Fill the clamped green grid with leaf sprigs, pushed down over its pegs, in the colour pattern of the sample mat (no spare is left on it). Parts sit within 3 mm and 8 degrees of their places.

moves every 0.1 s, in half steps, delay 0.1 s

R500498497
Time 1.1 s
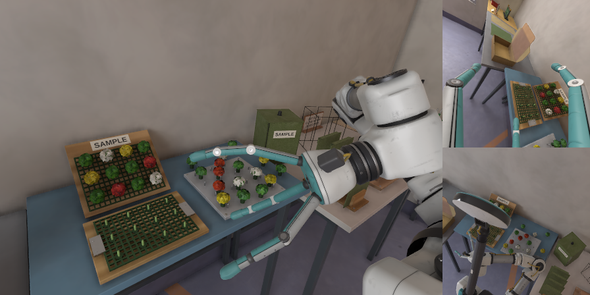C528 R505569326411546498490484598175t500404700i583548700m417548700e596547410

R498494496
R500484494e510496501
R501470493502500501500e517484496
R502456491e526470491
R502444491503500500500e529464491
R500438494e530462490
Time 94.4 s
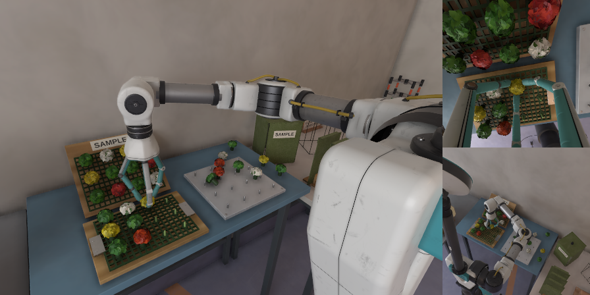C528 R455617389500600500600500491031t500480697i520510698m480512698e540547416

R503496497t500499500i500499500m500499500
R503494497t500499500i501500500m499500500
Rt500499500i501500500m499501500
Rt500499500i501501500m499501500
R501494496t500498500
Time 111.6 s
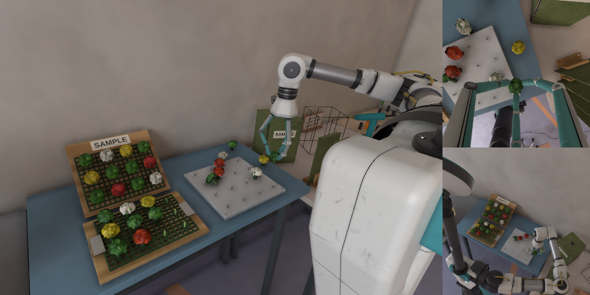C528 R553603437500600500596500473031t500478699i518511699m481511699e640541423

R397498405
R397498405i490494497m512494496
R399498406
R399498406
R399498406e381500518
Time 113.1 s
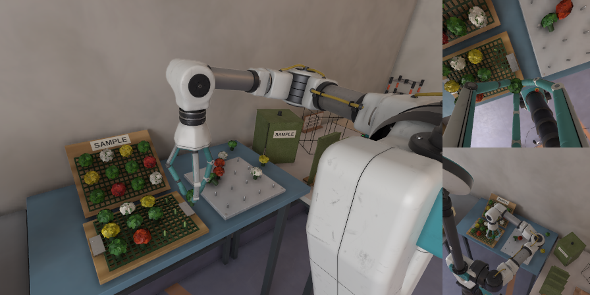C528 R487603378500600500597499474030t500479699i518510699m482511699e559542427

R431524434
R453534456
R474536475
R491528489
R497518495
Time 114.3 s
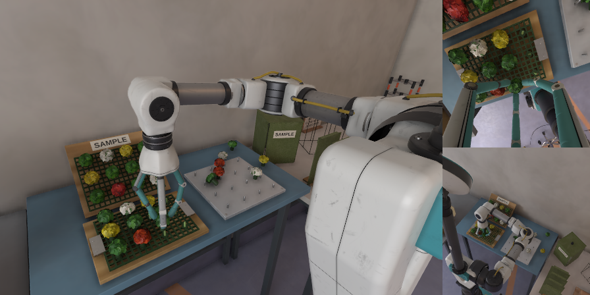C528 R472611365500600499597500474030t500479699i518511699m481510699e543545418

R504508501
R501510498
R500510497
R500508497
hold
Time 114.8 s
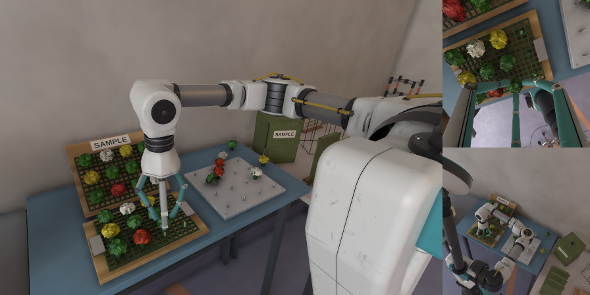C528 R473613365500600500597500474030t500479699i518511699m481510699e544546419

R500502497i489494496m512496496
hold
hold
hold
R500502497t500510497i485492495m515492495
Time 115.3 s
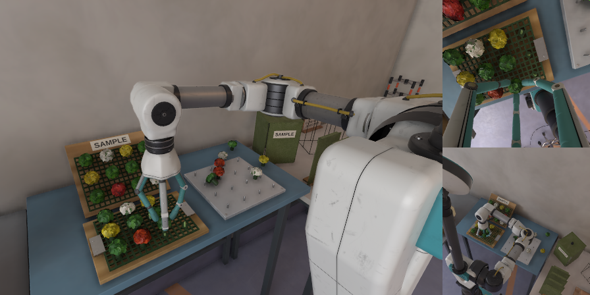C528 R473613365500600500597500474029t500479698i518510699m482511699e544547419

R500506497t500520493i473485489m527485489
R500512497t500529488i462479481m538478481
R500520497i462478481m538478481
R500526497t500527490
R500528497i464477482m536477482
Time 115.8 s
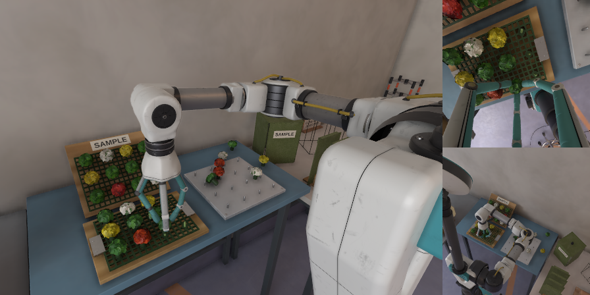C528 R473615365500600499597500474025t500482696i516511698m484511697e544547419

R500534500t500527490
R500538500
R500534500
R501526498
R501526498
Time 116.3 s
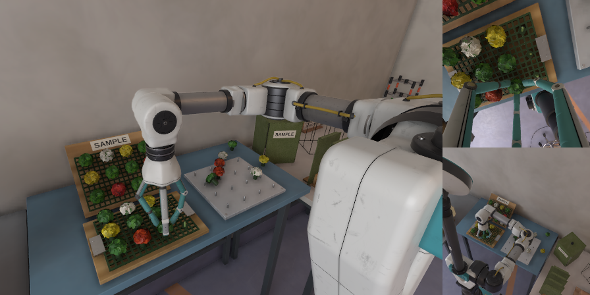C528 R473618365499600499597501474027t500480697i517510698m483511697e544549418

hold
hold
R501518498
R501510498
R501502498
R501498498t500523493i470483488m529482488
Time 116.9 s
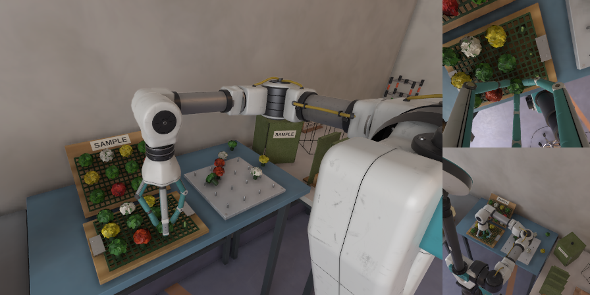C528 R473617365499600499597500474029t500479697i519510698m483511698e544549418

R501496498t500508498i489494497m510494497
Rt500500499i499500500m500500499
R501496498t500500499i500500499m500500499
Rt500500499i500500499m500501499
R501494498t500499500i501500500m499501500
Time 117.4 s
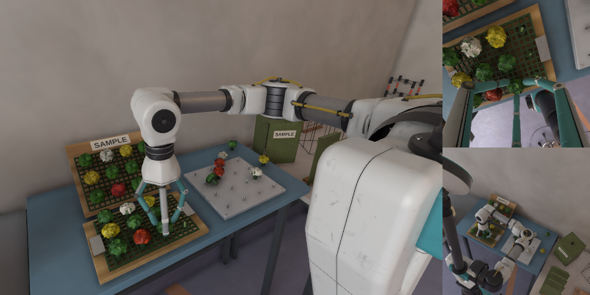C528 R473617365500600499597500474035t500476697i521512699m480513698e544549418

R501492498i501500500
R501484498
R500478497
R500464497
R500456497501502498500t500496501i504503501m495502501
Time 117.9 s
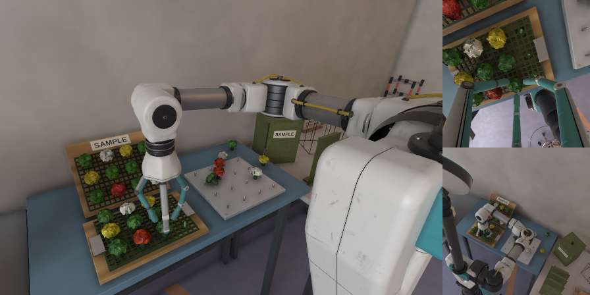C528 R473614365500600500596500474037t500475697i522512699m479513698e544547419

R505456507501506498500t500495502i505504501m494503501
R510464525500512500500t500495502i505504501m494502501
R521478555500524500500t500497501i503502500
R531490583500532500500t500498500
R541496605500540500500
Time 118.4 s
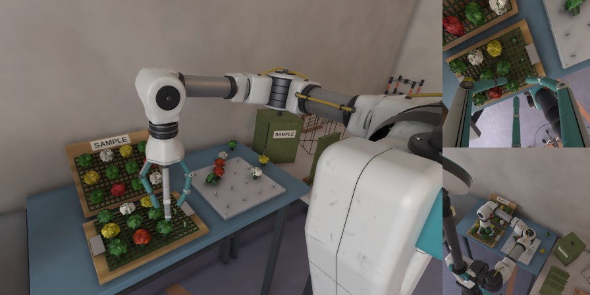C528 R476607373500600500593500462051t500468699i528516699m473516699e550543423

R544498616500542500500
R546498620500544500500
R546500620501546498500
R546500620501546498500
R545498622501546498500
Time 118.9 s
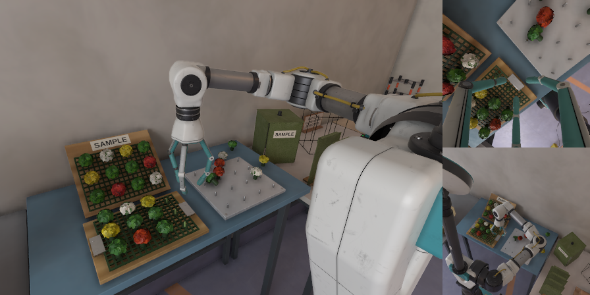C528 R486607400500600500575500434051t500468699i528516699m473516699e569543430

R546498623500544500500
R546498623500544500500
R548498622501544498500
R546498620501544498500
R546498620503544500500
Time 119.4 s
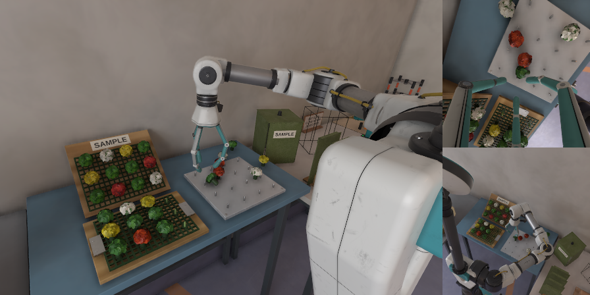C528 R496607427500600499549499413051t500468699i528516699m473516699e585543434

R545498622503544500500
R545498622503544500500
R545498622500544500500
R545498622500544500500
R548498622502544501500
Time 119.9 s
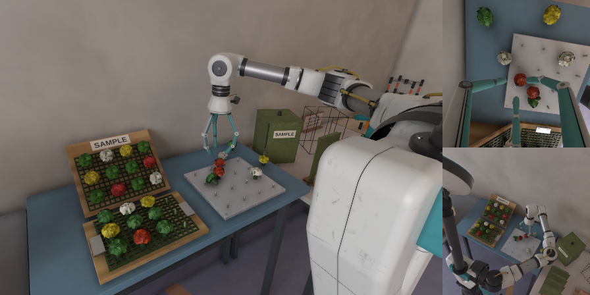C528 R507607454500600499517499402051t500468699i528516699m473516699e593542434

R546496620503544500500
R546498620503546500500
R543502618501544498500
R541508611501542498500
R534512591503536500500
